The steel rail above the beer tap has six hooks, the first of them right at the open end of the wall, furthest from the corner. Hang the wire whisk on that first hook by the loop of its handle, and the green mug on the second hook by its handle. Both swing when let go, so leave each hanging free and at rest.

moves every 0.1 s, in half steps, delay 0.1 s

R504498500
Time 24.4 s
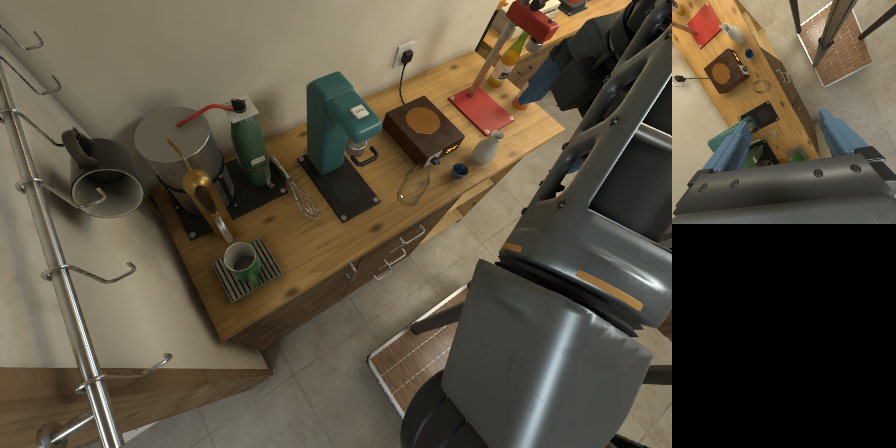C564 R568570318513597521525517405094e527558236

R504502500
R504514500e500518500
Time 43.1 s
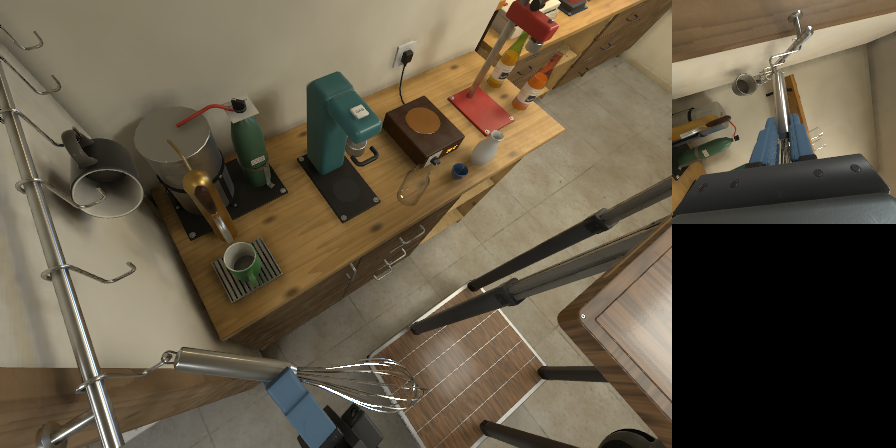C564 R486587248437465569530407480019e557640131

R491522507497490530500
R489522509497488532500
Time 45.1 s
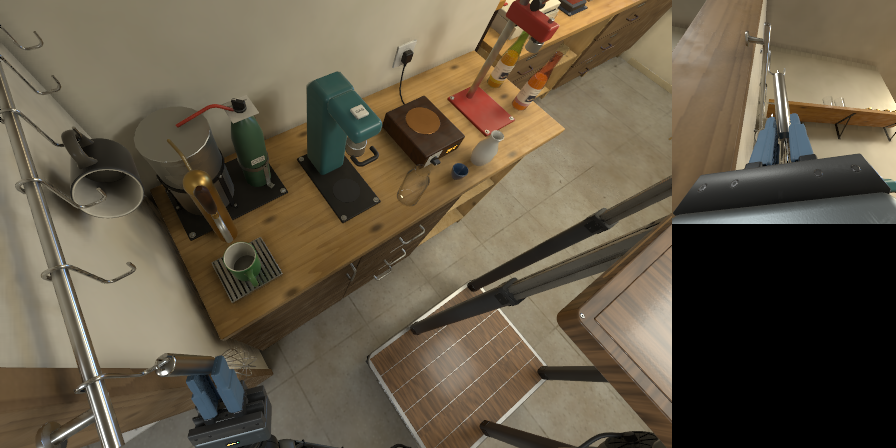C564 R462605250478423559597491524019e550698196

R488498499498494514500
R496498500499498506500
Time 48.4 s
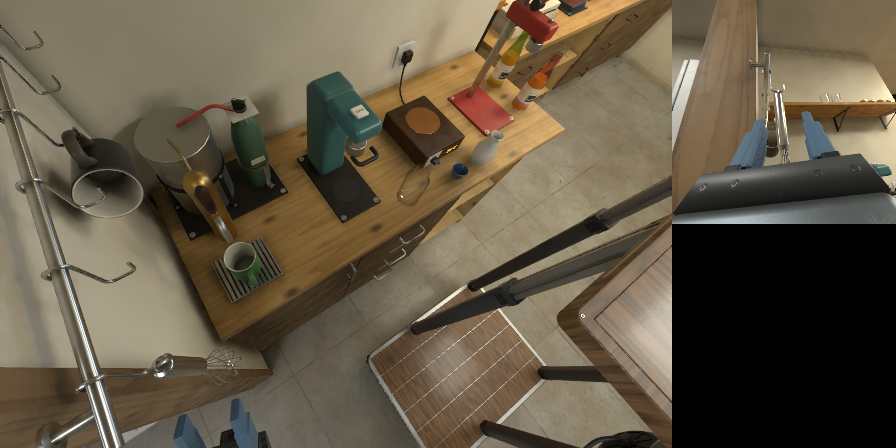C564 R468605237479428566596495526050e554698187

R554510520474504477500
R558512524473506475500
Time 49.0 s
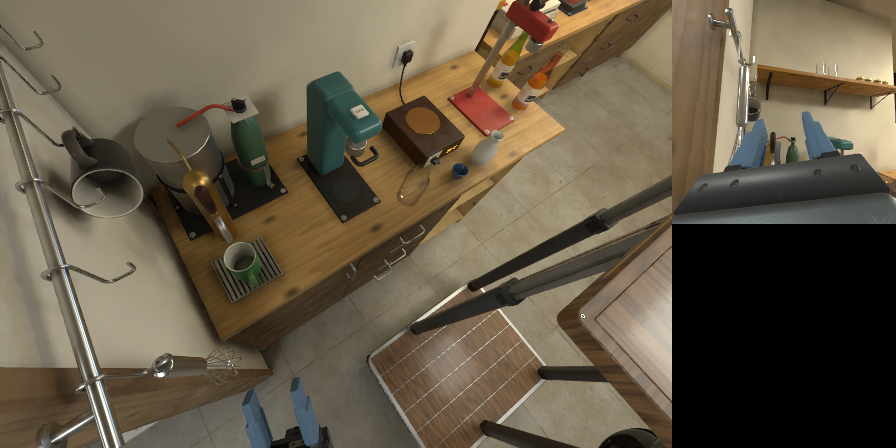C564 R484609244467454583594477525050e563696167

R541522533472502477540
R526530539472500479537
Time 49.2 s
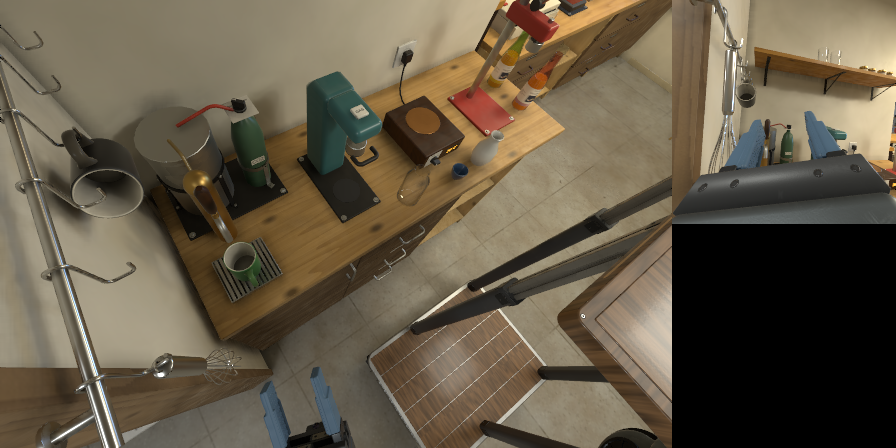C564 R490612247464466587592472527061e566691158

R514536542472496481500e486434446
R505540545470494481500e476436463
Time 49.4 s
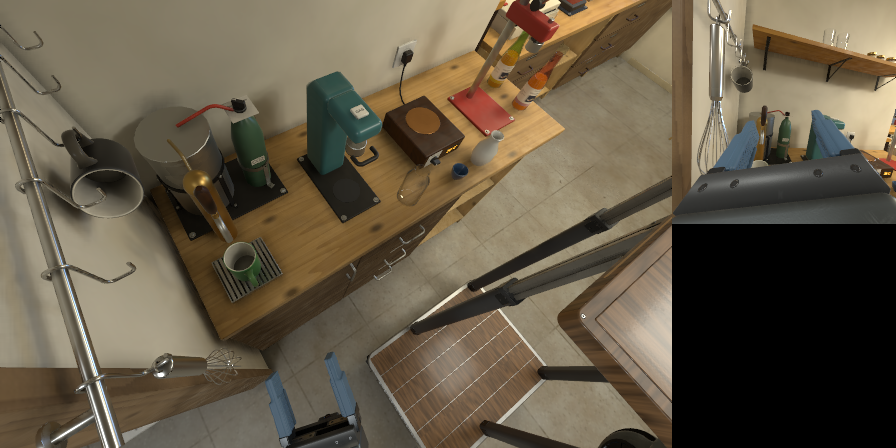C564 R492616252461477589590468531079e565684150

R501542548468494482500e466442480
R497542550468492482500
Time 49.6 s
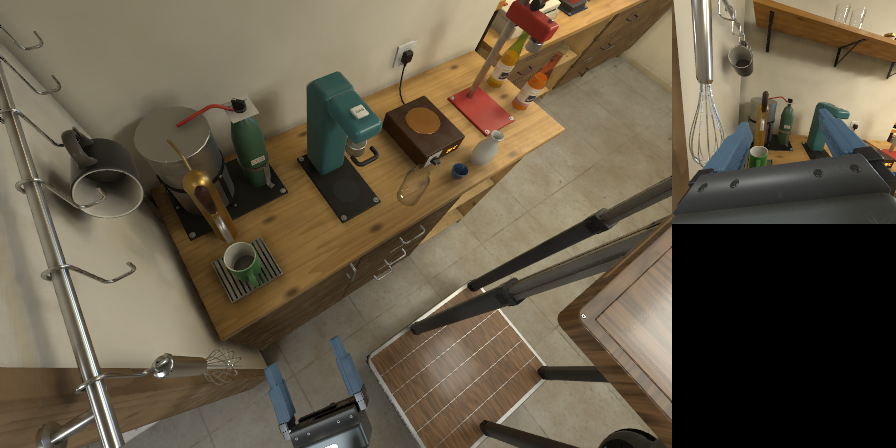C564 R492620257458490590586465537094e563678146

R497542548470492483500
R499542546470492483500
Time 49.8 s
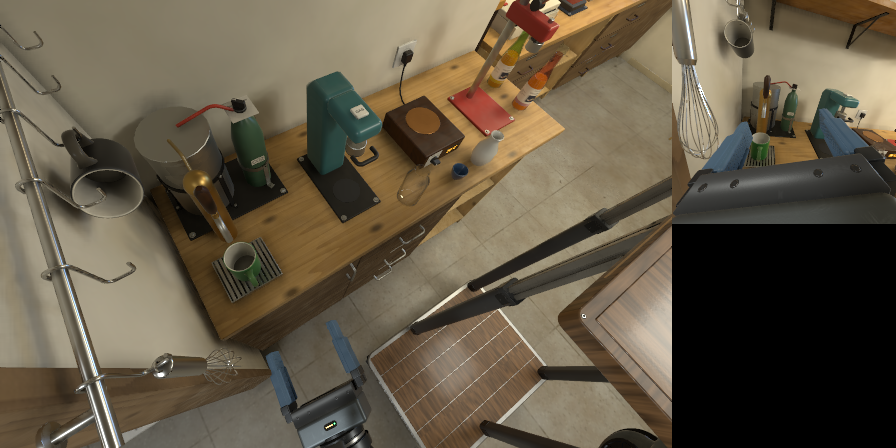C564 R491625262455504589583464543094e559672145

R499542546470492483500
R497542544470492483500
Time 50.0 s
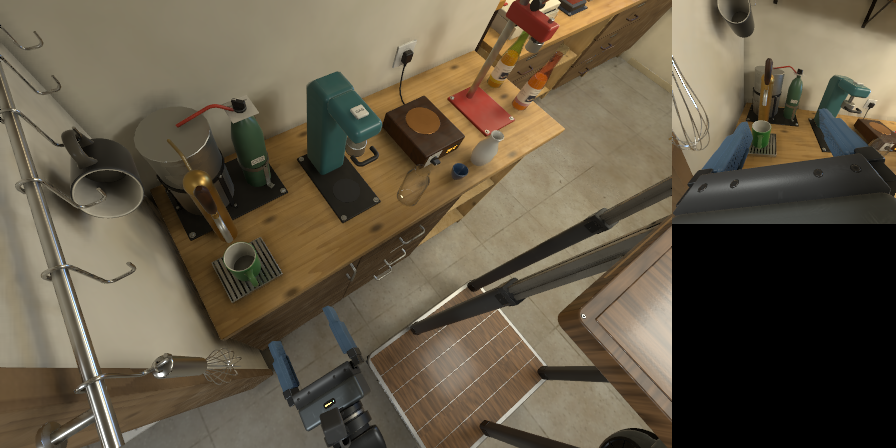C564 R491630267453517587579464549094e554668147

R497542544470492483500
R499542544470492483500
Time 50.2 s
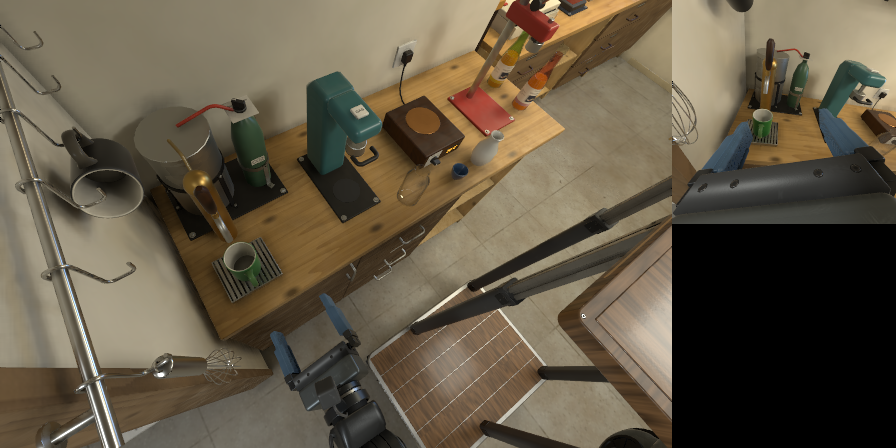C564 R490635272452529583575464556094e548663150

R499542546469490485500
R491546547473488489500
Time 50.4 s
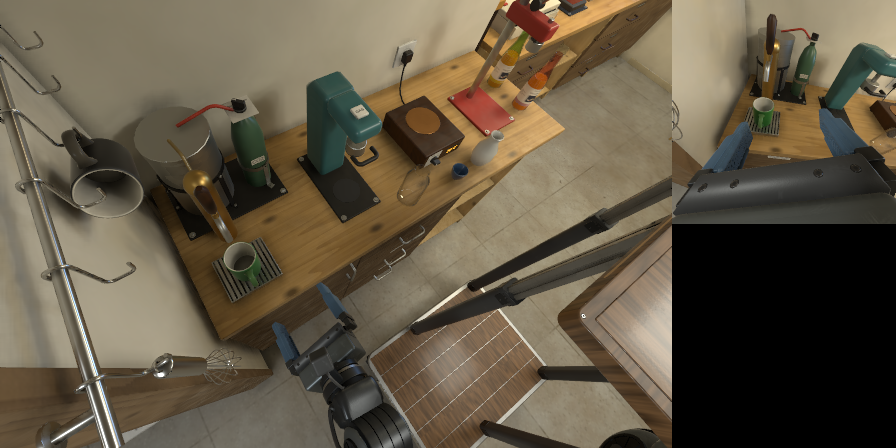C564 R489641278452545576570467564094e538655156

R481552548476484495500
R470556551479480504500
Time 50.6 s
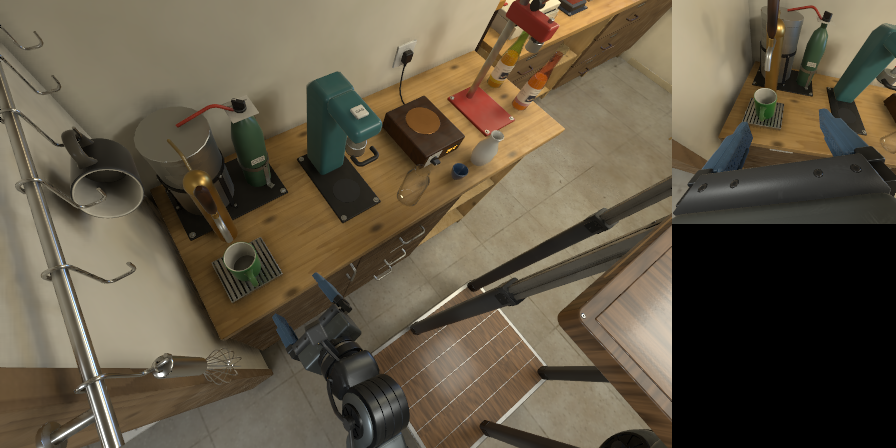C564 R488646282450551571566469568094e536654159

R462560554485476510500
R456564556486472515500
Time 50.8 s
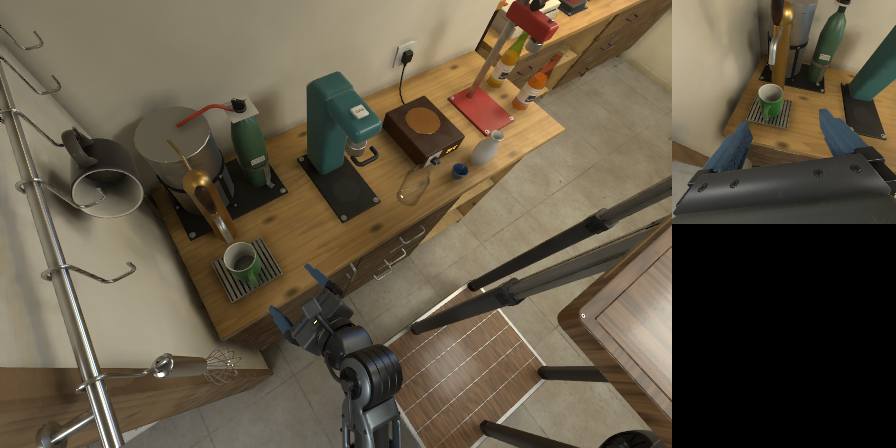C564 R482654289442554560559478577094e529654170

R454566555486470517500e475522586
R452566555488470517500e478520590
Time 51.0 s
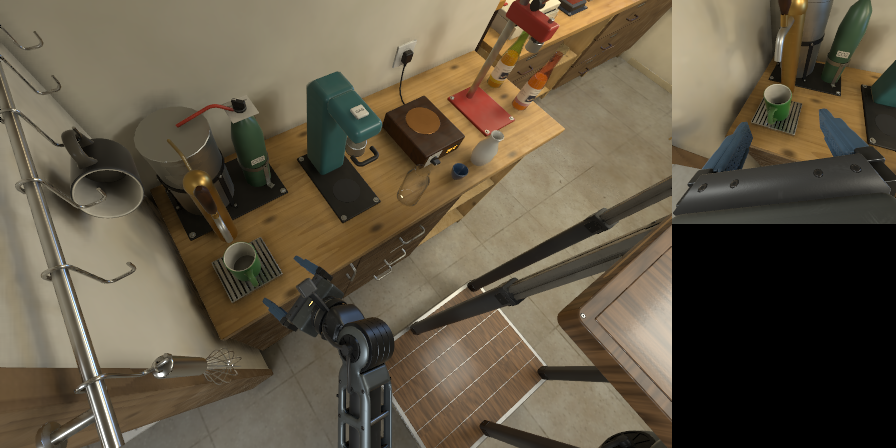C564 R478660293435554553554483583094e528655175

R452562555488472517500
R454560551488476517500e477486582
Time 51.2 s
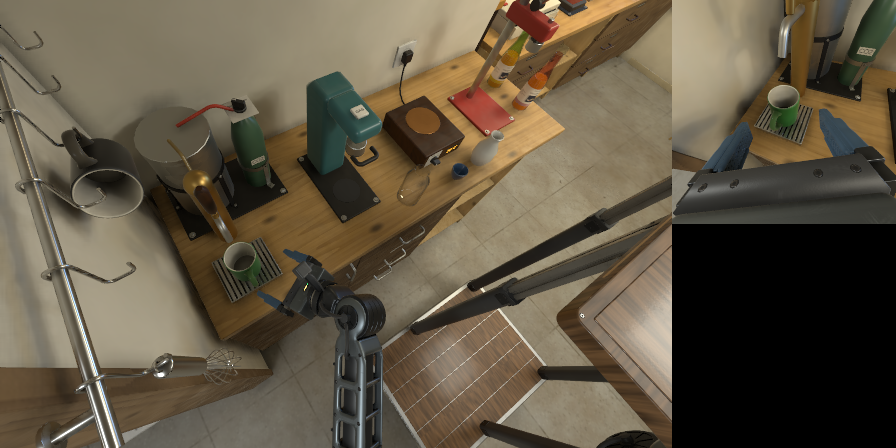C564 R472667299427553543545490589094e525657185

R457554546491480513500e465426567
R458540532495486510500e466410553
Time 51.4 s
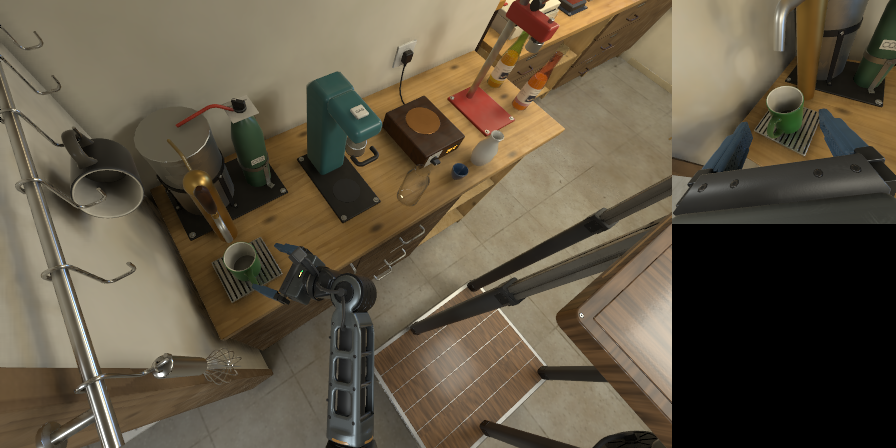C564 R466676305419550532536498593094e520651197

R463528522497492506500e482444540
R475518511498496502500e493480523
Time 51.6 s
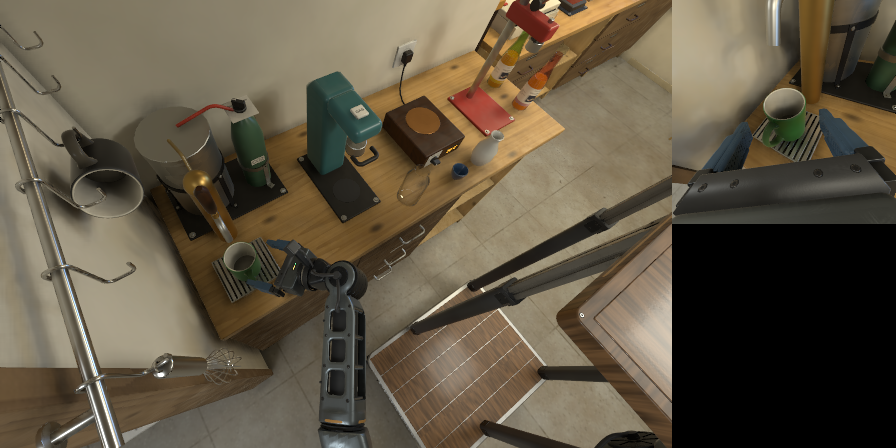C564 R461679308417548529533500594094e518645202

R487508507e497490512
R496502502e498494502
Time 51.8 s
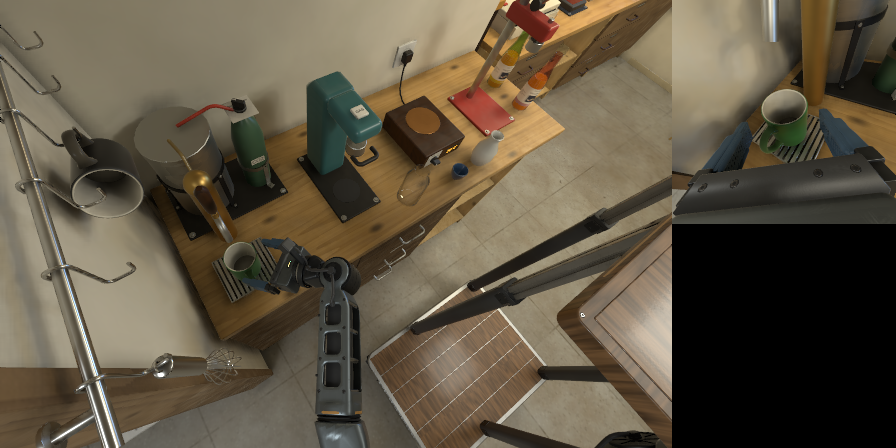C564 R460680308417548528532500595094e518644203

R500496500
hold
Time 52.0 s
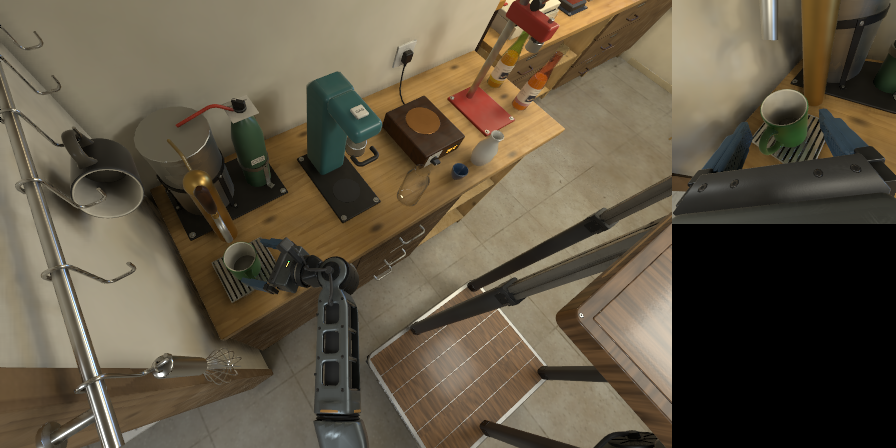C564 R459681309417548528532500595094e517643203

R502496500
hold
R493502505500502500500
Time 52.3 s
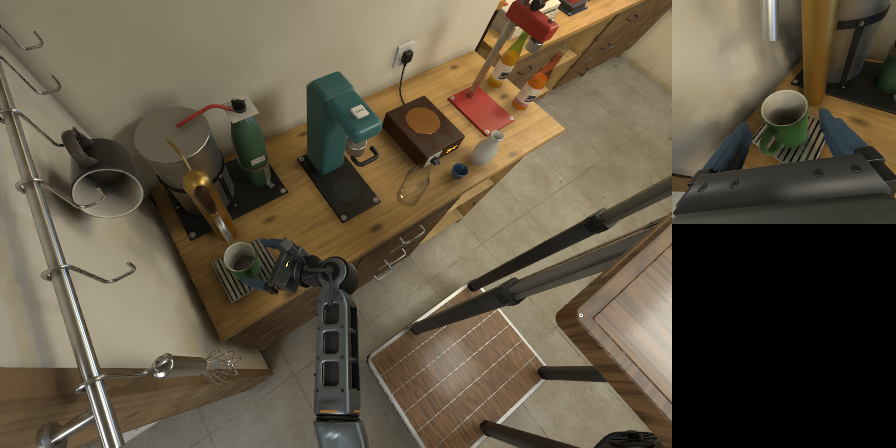C564 R459681309417548528532500595094e517643203

R483508508
R477512512500502500500
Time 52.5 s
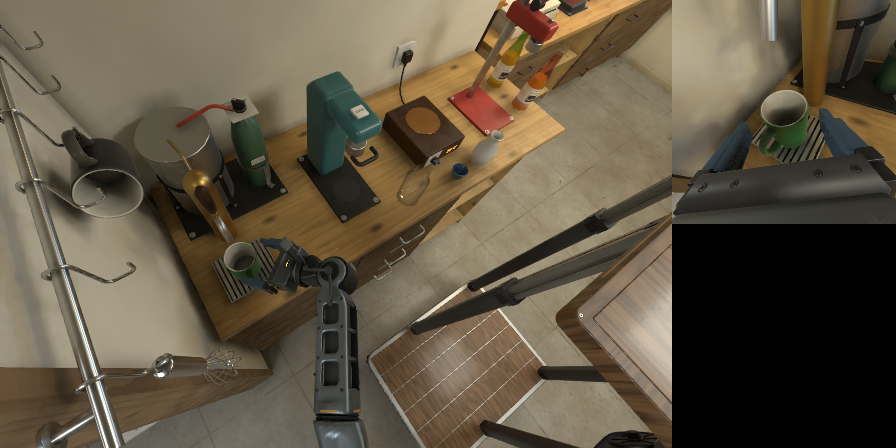C564 R458681309417548529533500594094e517643204

R472514515500504500500e500502514
R468516515e500500514
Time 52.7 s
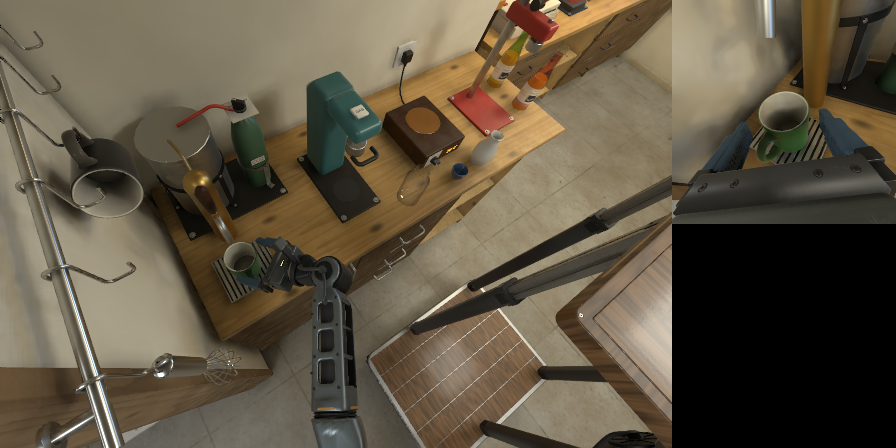C564 R456683310417548529533500594094e517644205

R470514513e500502518
R479510510e500504516
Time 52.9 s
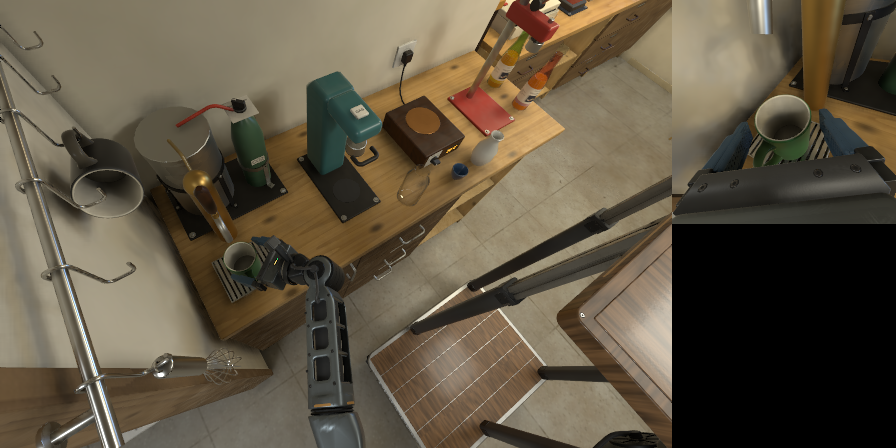C564 R452685312418548530535500594094e517644207

R485506506e501504508
R492502503e499500508
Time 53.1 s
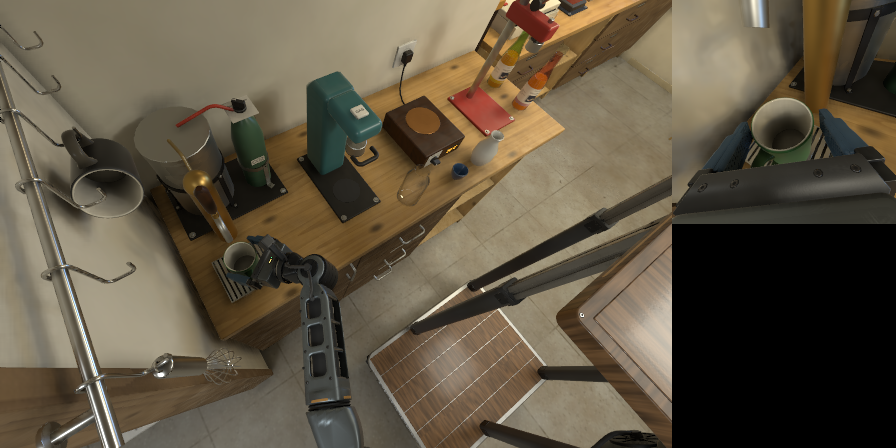C564 R449687313418548530535500594094e517644209

hold
hold
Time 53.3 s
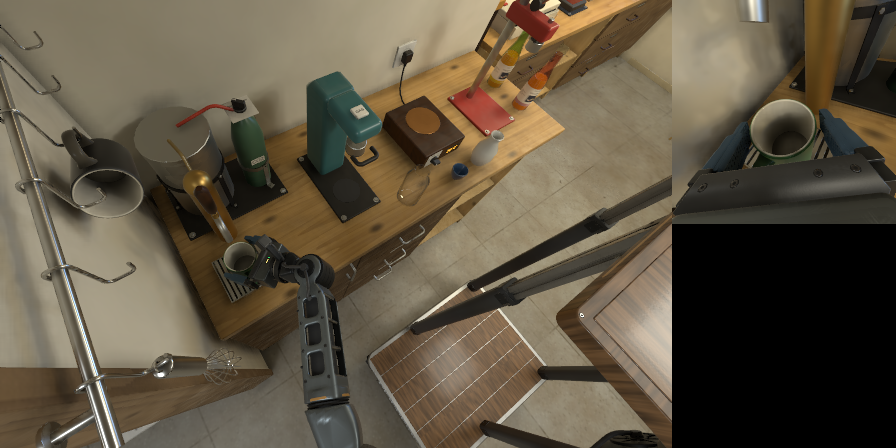C564 R447688313418548530535500594094e517644210

R504496498500500502460
R502496498500500502460
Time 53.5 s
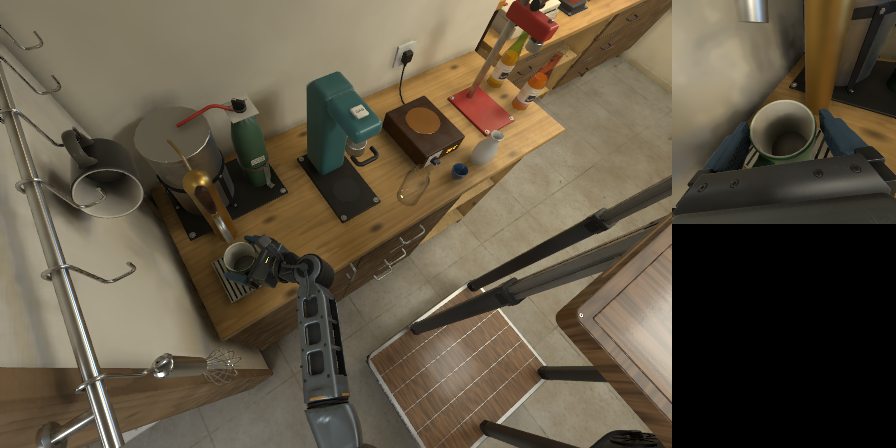C564 R447687313418548530535500594094e517644209

R502496500500500500460
R502496500500500500460
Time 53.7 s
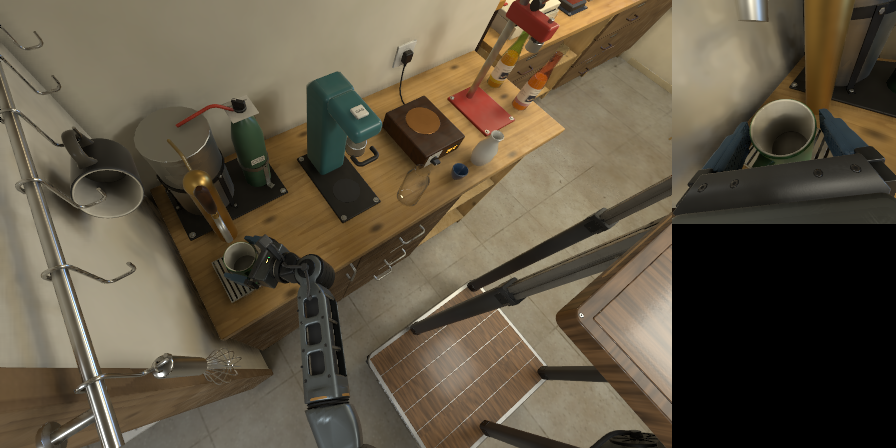C564 R447688313417548530535501594088e517644210

R504496500500500500460
R504496500500500500490
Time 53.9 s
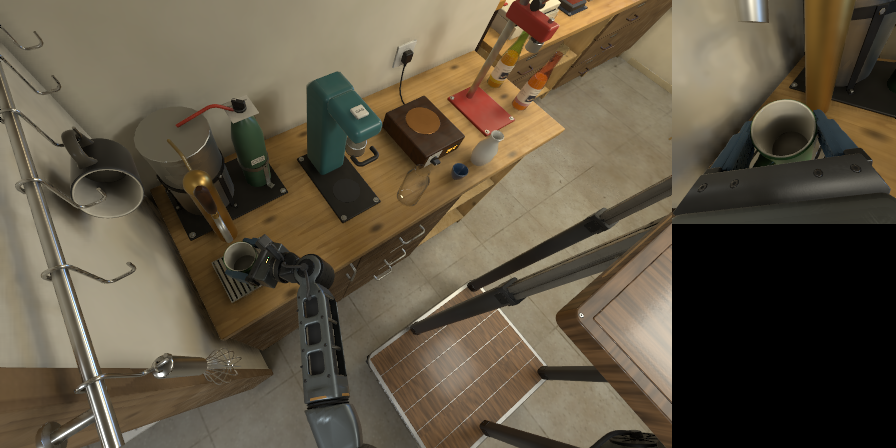C564 R447688313418548530535500594080e517644210

R504496500500500500490
R504496500500500500490
hold
R502496500
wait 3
R506492499
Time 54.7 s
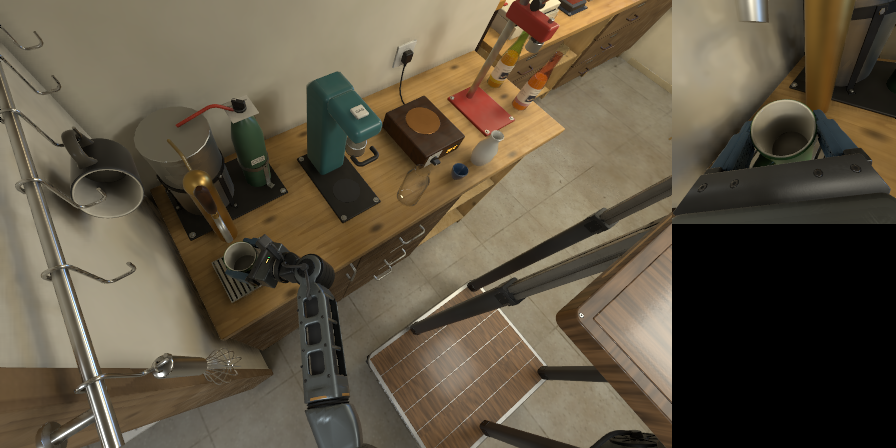C564 R448688313418548530534500594079e517644210

R510484497
R523472490
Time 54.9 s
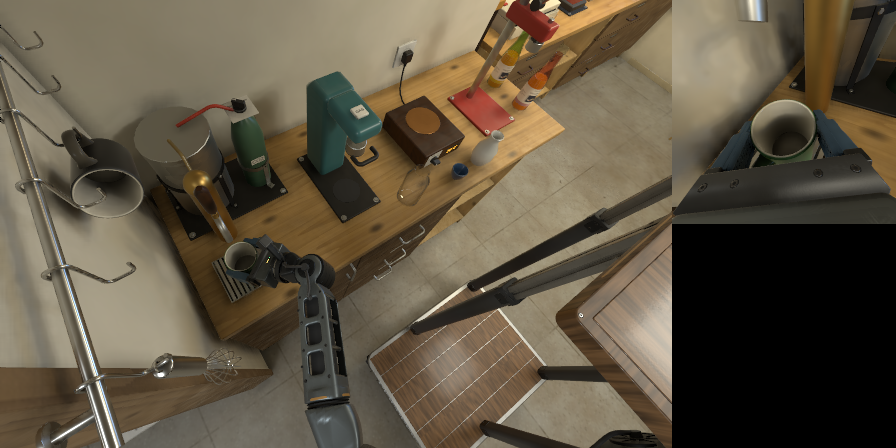C564 R448687313418548530535500594079e517644209

R536462484
R551450479498498500500
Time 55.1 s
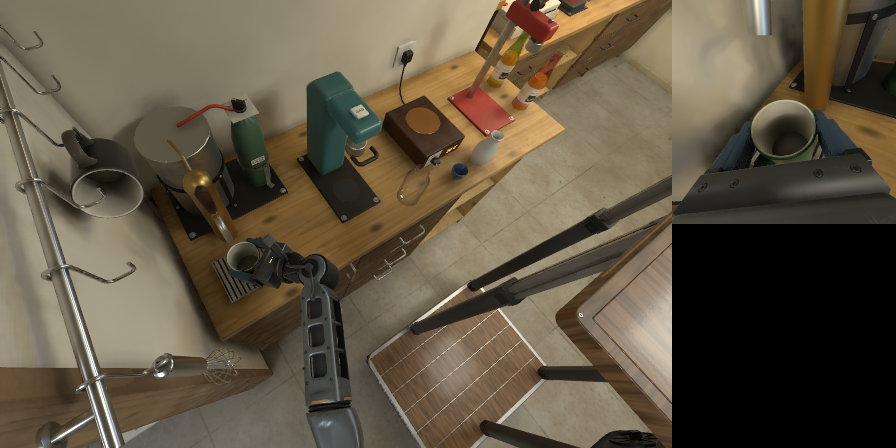C564 R452683312418548530534500594079e517643206

R559440478492496497500e494460483
R556428480487494495500e490438497
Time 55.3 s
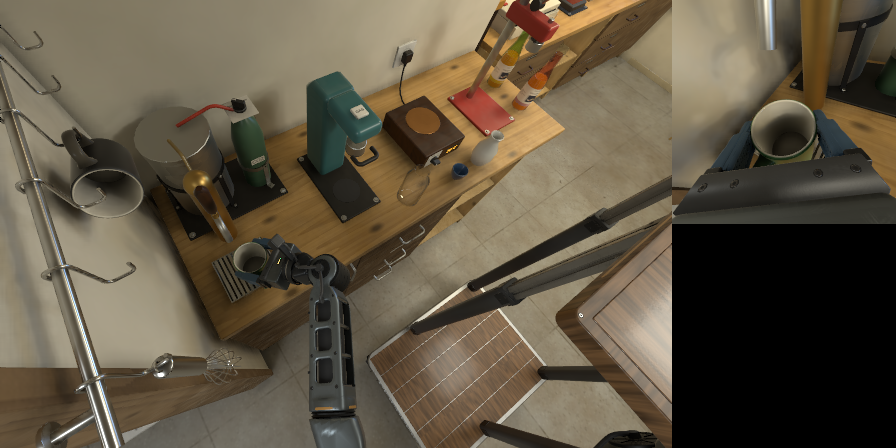C564 R457679310418549529534501594079e517642205

R548416481479490494500
R540406486473488491500
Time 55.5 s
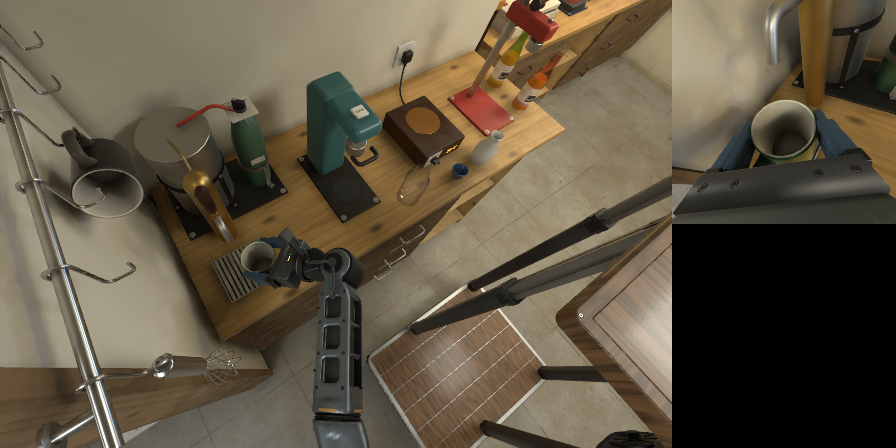C564 R463669307419554521530508595079e515631205

R531398489471486489500
R527396491471488487500
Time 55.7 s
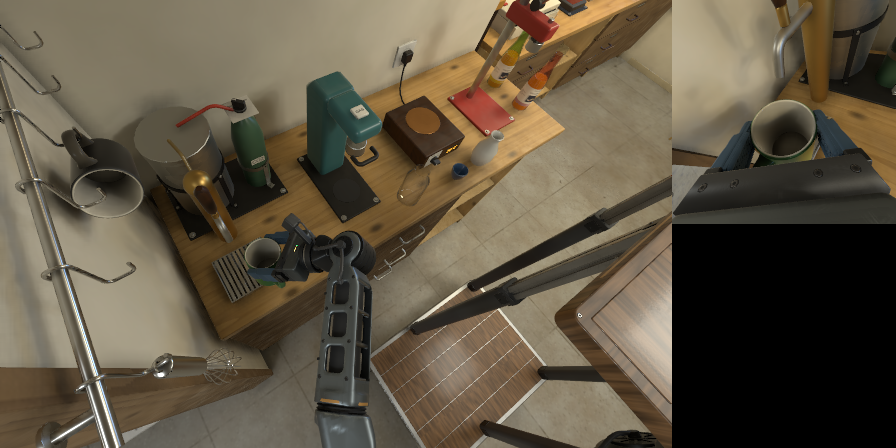C564 R467659306420559511526517595079e515622210

R523396490469492487500
R513394489471498485500
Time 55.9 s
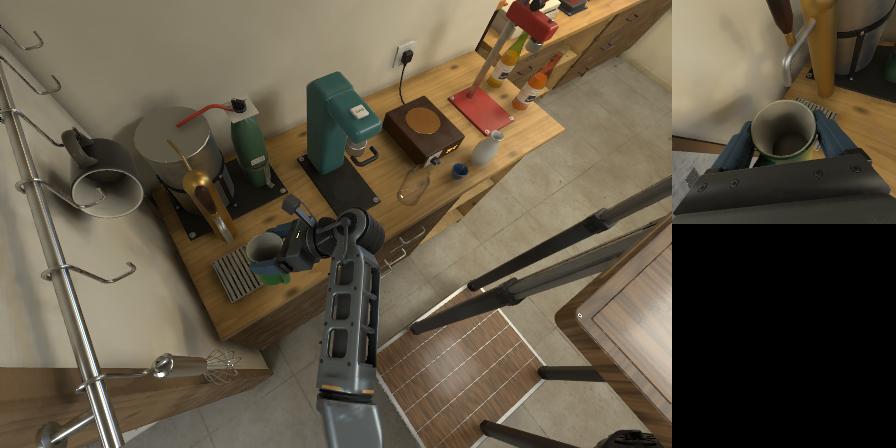C564 R468651305423563504525524594079e515617212

R503392490474504481500
R495390491476510477500
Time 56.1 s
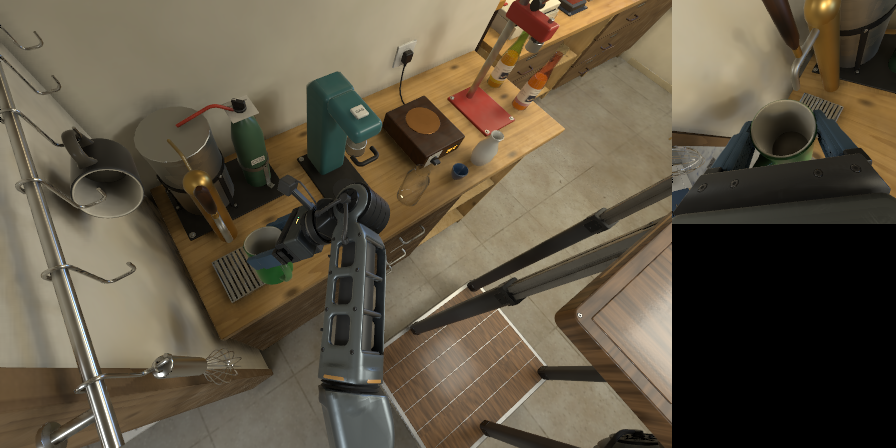C564 R469637304429570496528533590079e517605217

R489392493478514478500
R483394488478516478500
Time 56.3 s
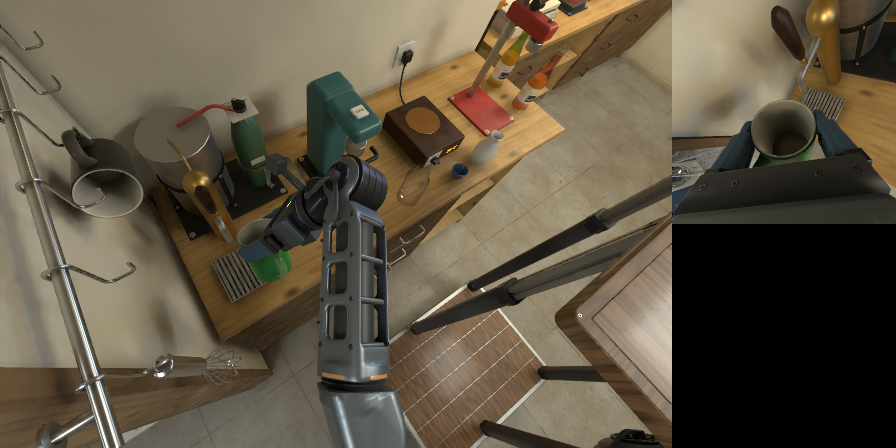C564 R468629303434575494534537587079e517601218

R482394484478518480500
R478396480478518484500
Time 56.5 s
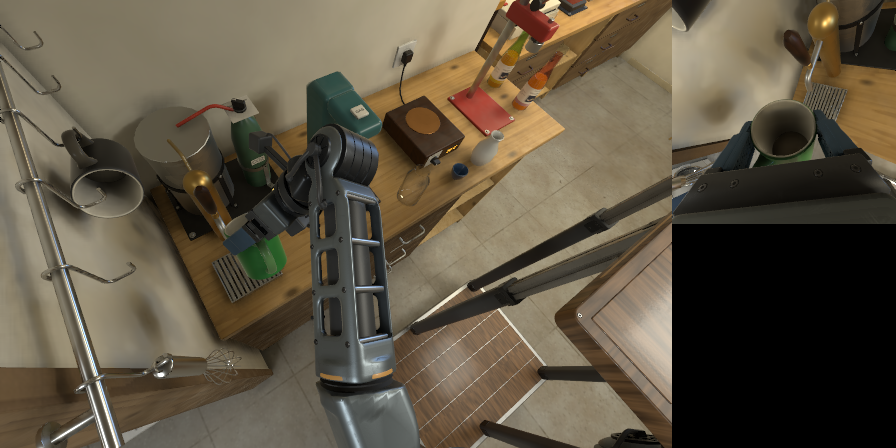C564 R466618302440580492543540581079e520593221

R473398475477518485500
R469402472477516487500
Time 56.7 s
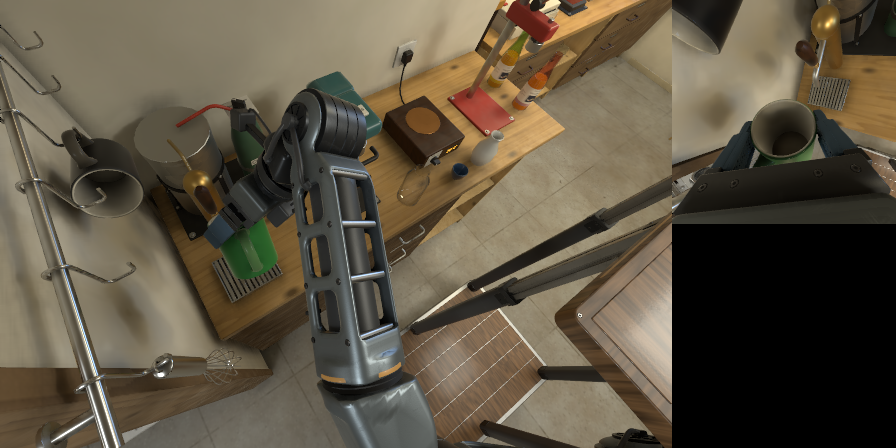C564 R463607299445583489551543574079e522587224

R467408470479516492500
R465424468483512494500
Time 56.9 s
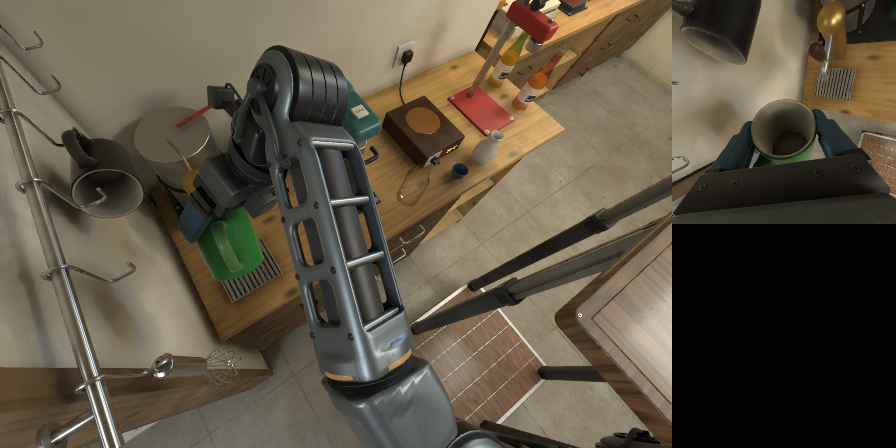C564 R459597296449585486558546567079e525581228

R463442468487508495500
R465464472490506497500
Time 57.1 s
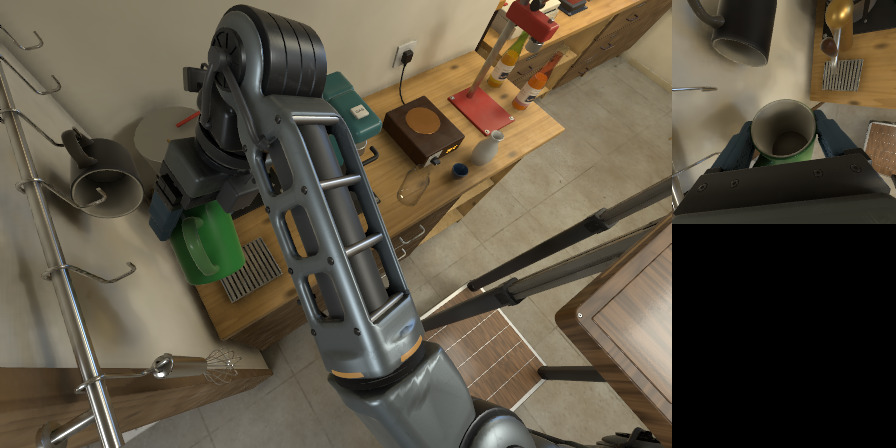C564 R454589292451585483562548561079e529575235

R470482477
R478490484
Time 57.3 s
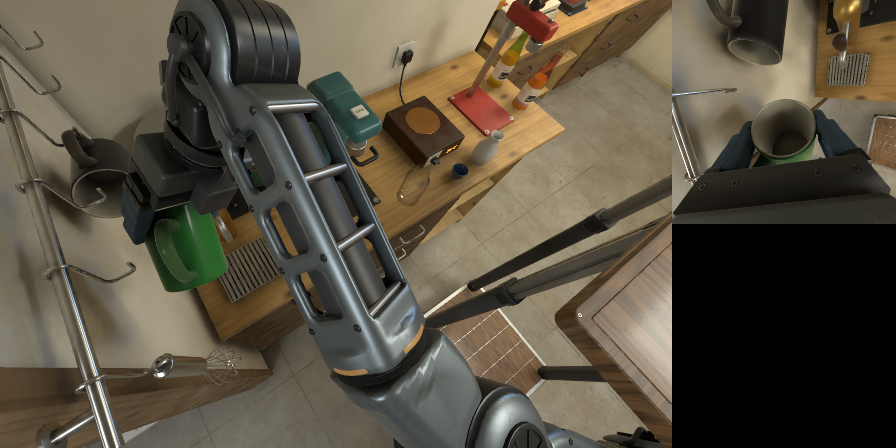C564 R451587290451585482564549560079e530575236

R489494491
R496494496
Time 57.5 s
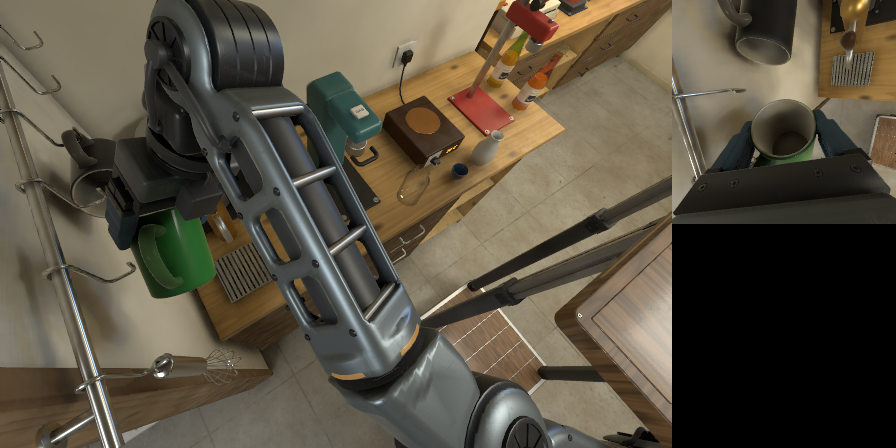C564 R448587288451585482563549560079e530575237

hold
R504494498
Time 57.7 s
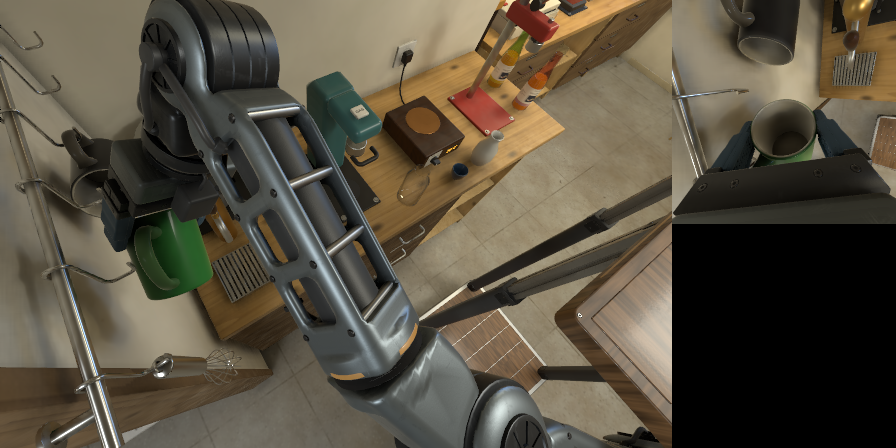C564 R448587288451585482563549560079e530575237

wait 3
R506494499
hold
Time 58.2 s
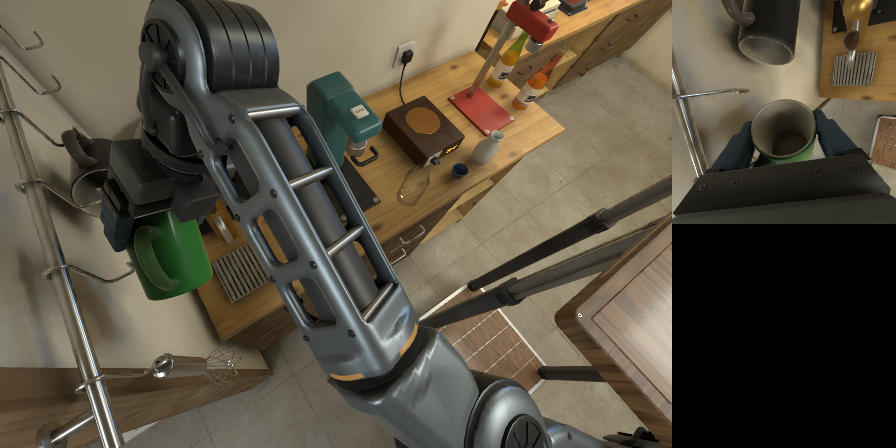C564 R448587288451585482563549560079e530575237

hold
hold
R500496498
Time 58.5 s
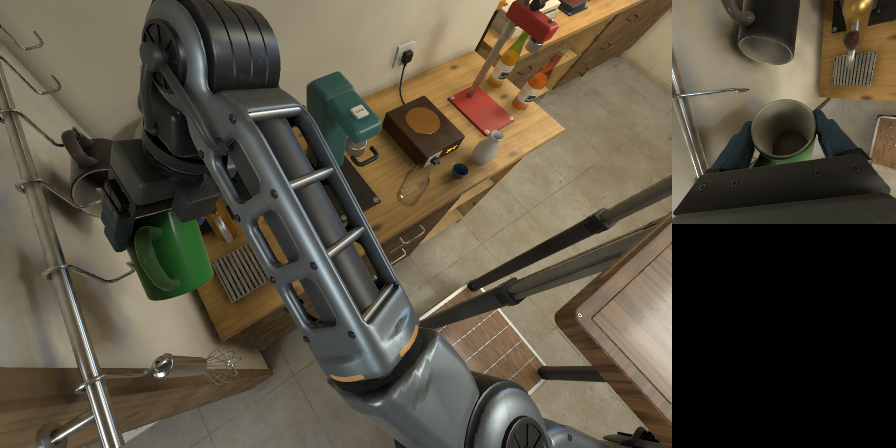C564 R448587288451585482563549560079e530575237

R496498498
R489498493
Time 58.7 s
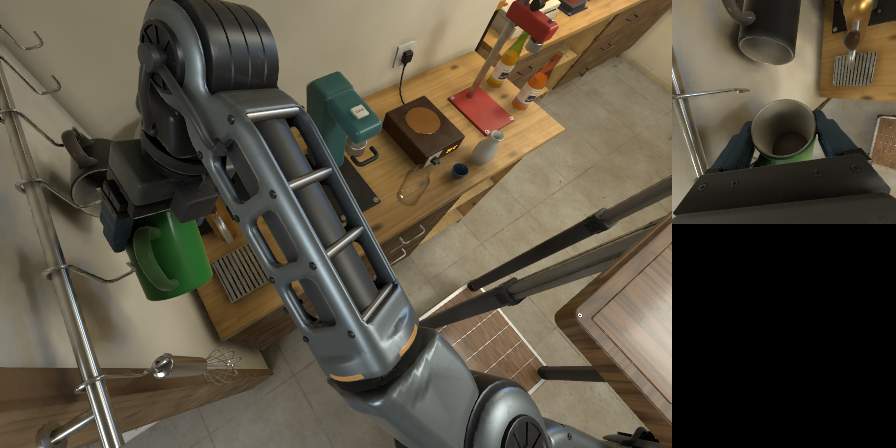C564 R447587287451585482563549560079e530575237

R483496488
R481494486
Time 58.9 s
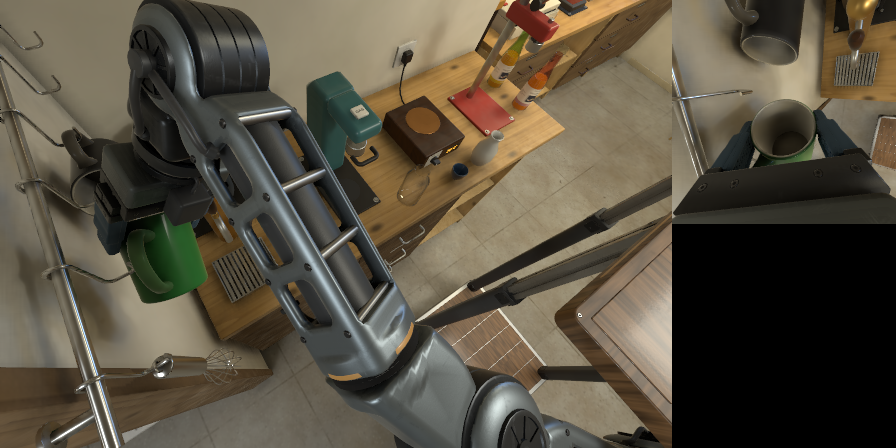C564 R445587286451585482563549560079e530576239

R481494486
R485500488
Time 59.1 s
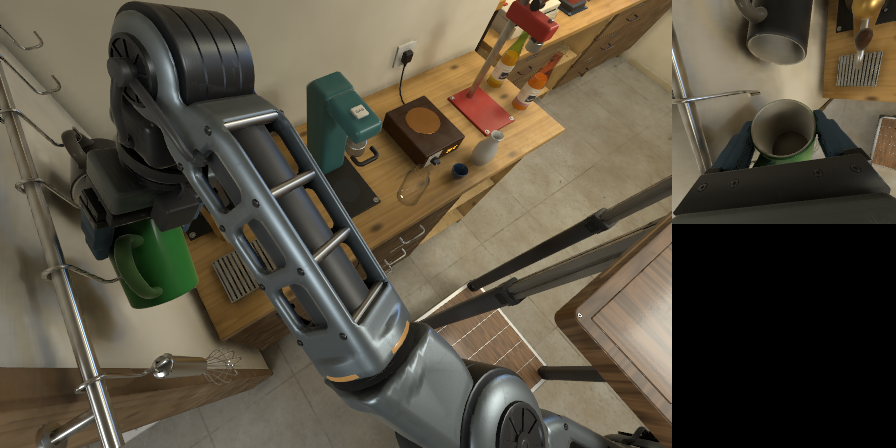C564 R443587285451585482563549560079e531576239

R491506491
R497510494
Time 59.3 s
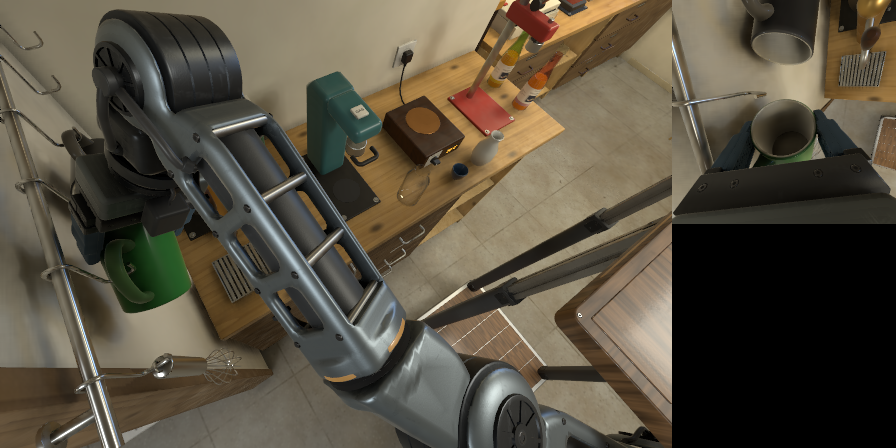C564 R441588284451585482563549560079e531576240

R502514496
R506514499
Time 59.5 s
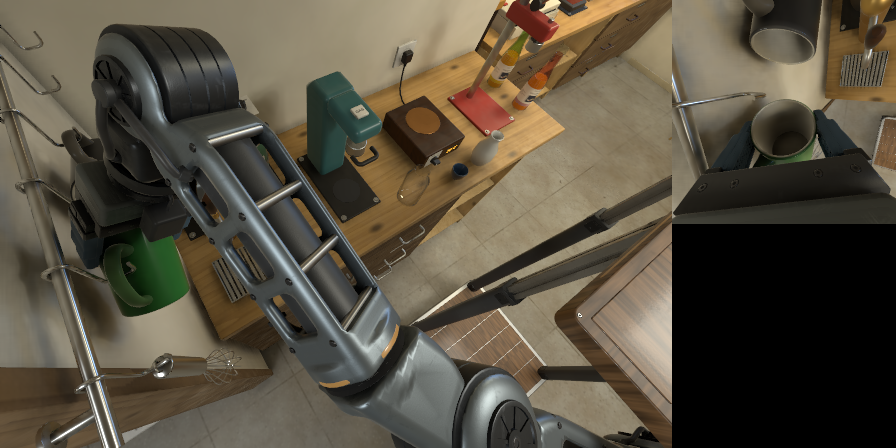C564 R440591283451585482563550560079e529578238

R506510499
R504504498
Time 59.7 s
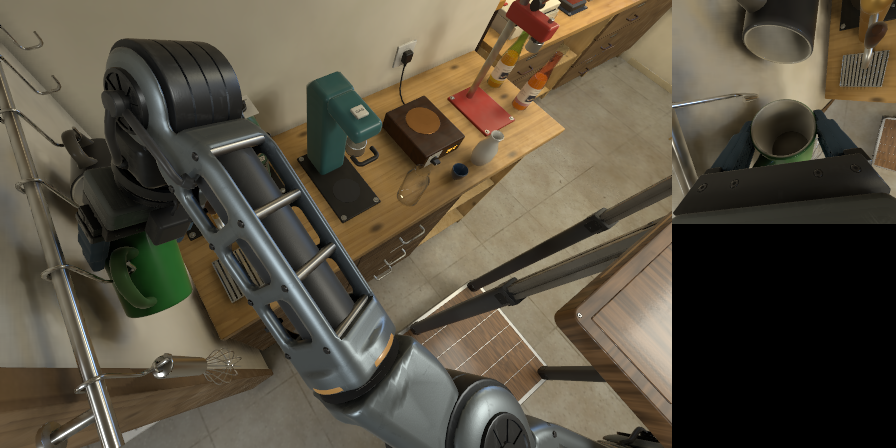C564 R441592283451585482563550560079e529578237

R504502500
hold
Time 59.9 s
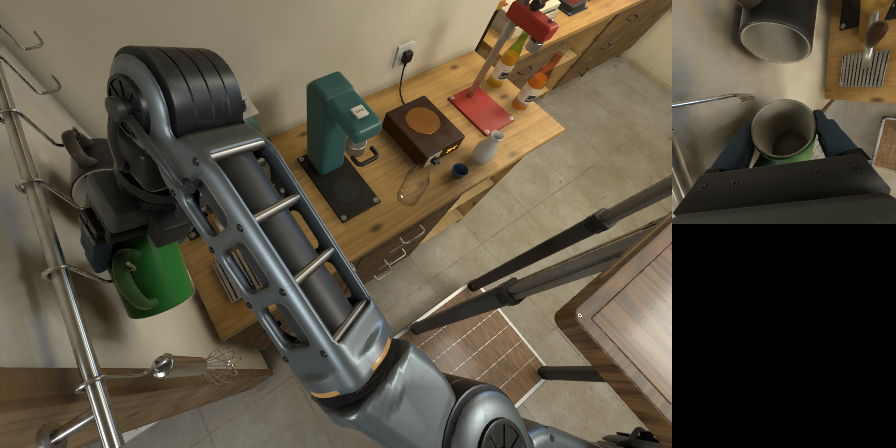C564 R440593283451585482563550560079e528579236

hold
R504496500500500500500
hold
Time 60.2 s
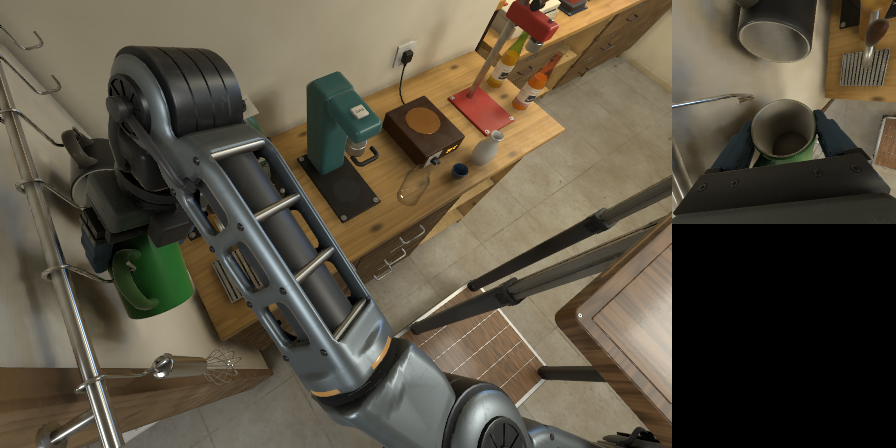C564 R441593283451585481563550559079e528579236

hold
R504498500502500500510
R504498500502500500509
